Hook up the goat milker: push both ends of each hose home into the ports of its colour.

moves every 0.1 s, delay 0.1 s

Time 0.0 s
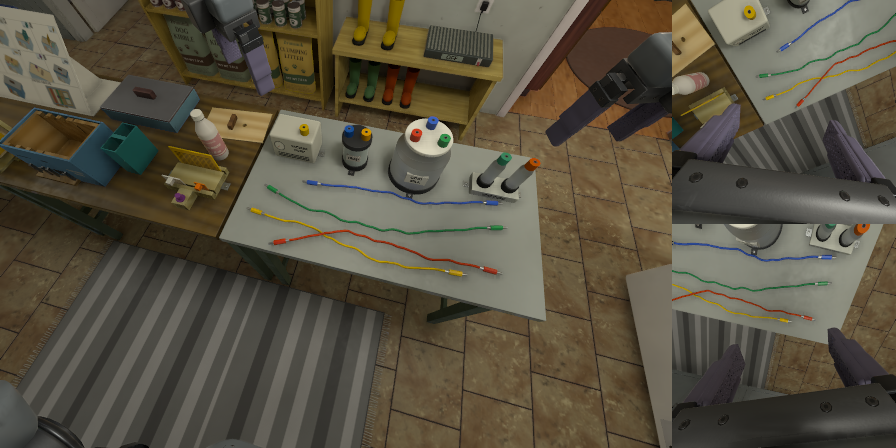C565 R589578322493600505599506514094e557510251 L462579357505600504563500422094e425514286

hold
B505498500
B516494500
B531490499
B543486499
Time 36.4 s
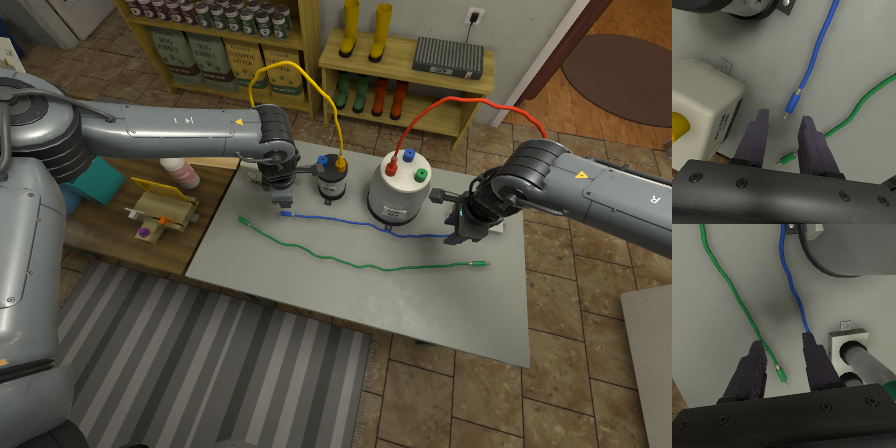C565 R573659317503600504513496599041e602553257 L464666345484598513499513401035e420559306

R525521507495494494500e493524511 L505510497493509516500
R519522510 L504511497494508513500
R515523513500500498500 L503511498495506510500
R510520513 L502510499497504506500
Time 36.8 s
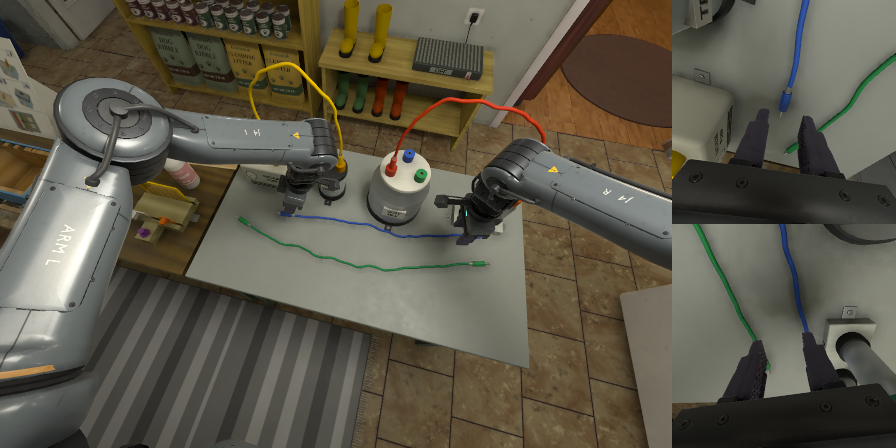C565 R582667321508600499508500600041e599561261 L465670344467594507486503401035e435563307

R506516512 L500508500499502503500
R503509507 L500506500
R501503502 L500502500500500501500
hold
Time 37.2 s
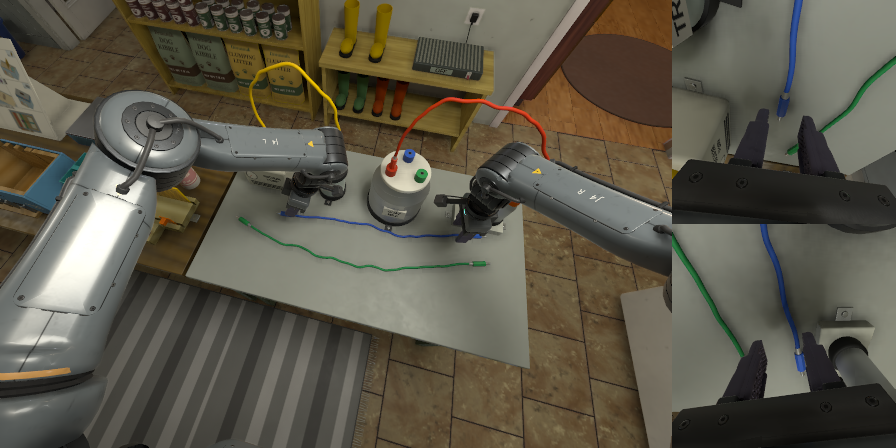C565 R584673325509600499508500600041e596566264 L466673344463593506484500401035e442566307

L500500500
hold
hold
R501505500
R501511500
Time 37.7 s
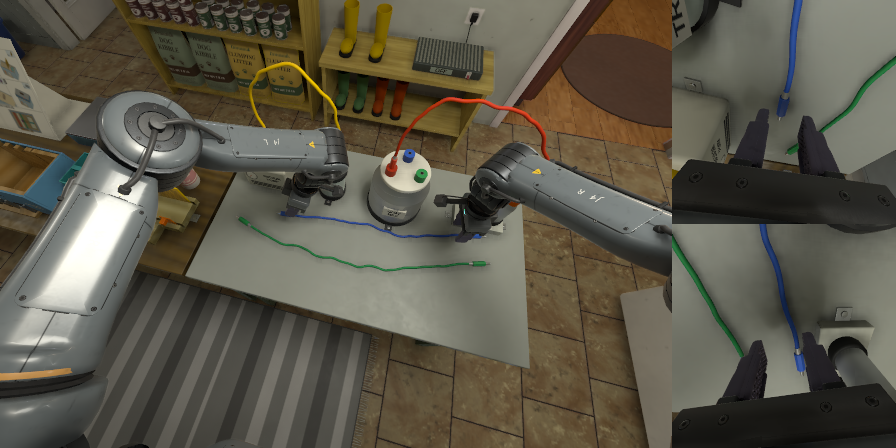C565 R584673325509600500508500600041e596567264 L466673344463593506484500401035e442566307

R501515500
R501517500
R502519500
R501519500
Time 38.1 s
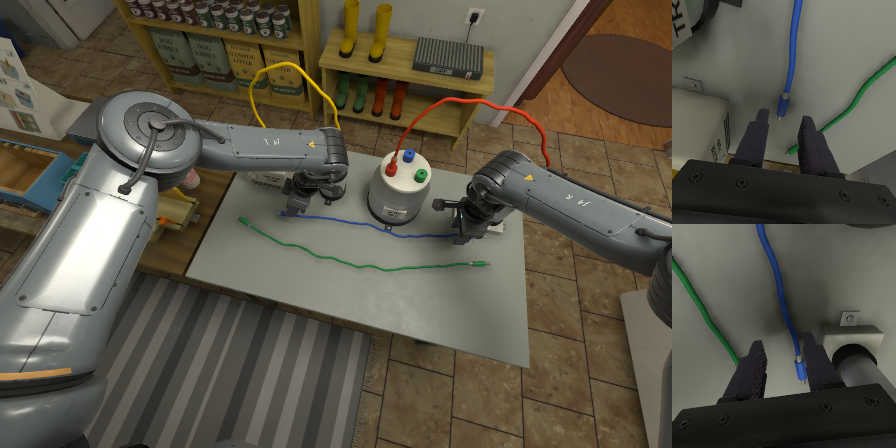C565 R585680325509600499508500600041e594572265 L466673344463593506484500401035e442566307

R501516500
R501512499
R499506495
R497502489
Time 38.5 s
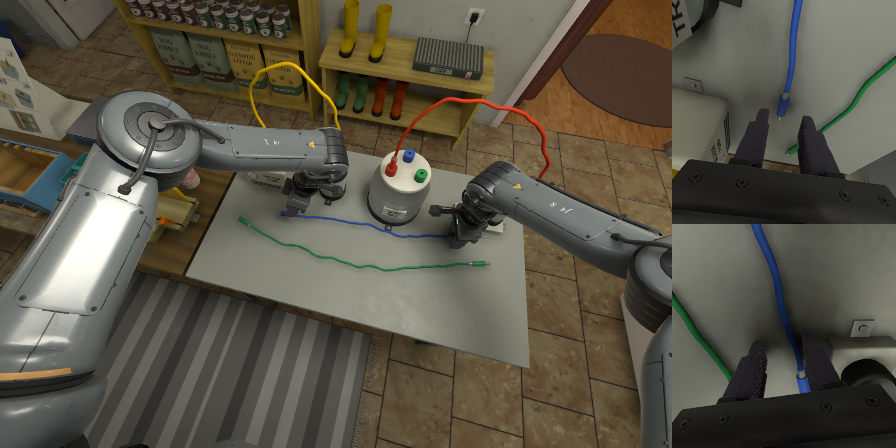C565 R585687325509600499508500600041e594575265 L466673344463593506484500401035e442566307

R497500485
R496499483
R496499484
R496498487
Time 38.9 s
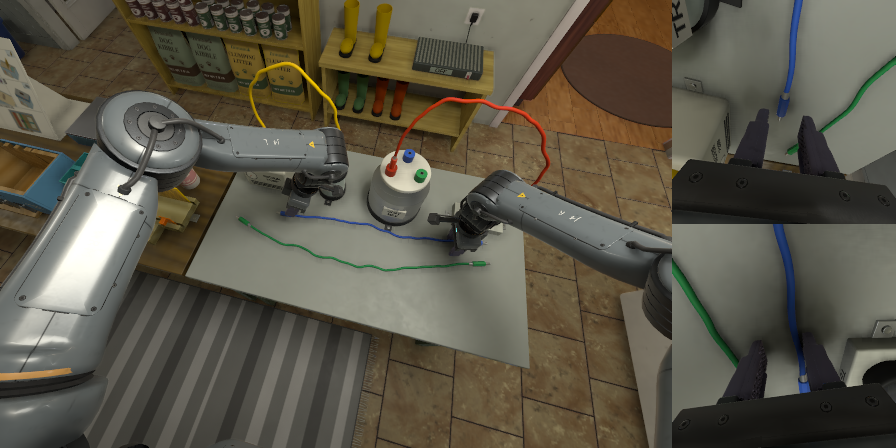C565 R583687318509600500508500600041e599573262 L466673344463593506484500401035e442566307

R499490493
R503481499499499497500
R507478502499499492500
R510480504499499488500e490490507
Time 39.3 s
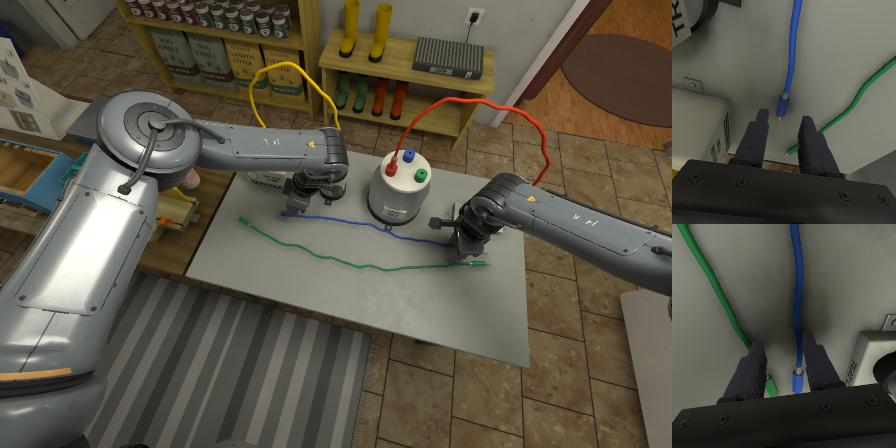C565 R583682315511599499507500600041e600570261 L466673344463593506484500401035e442566307

R513483505499499486500e488497508
R516487506499499486500e486500509
R516491507499499488500
R514494507499500492500
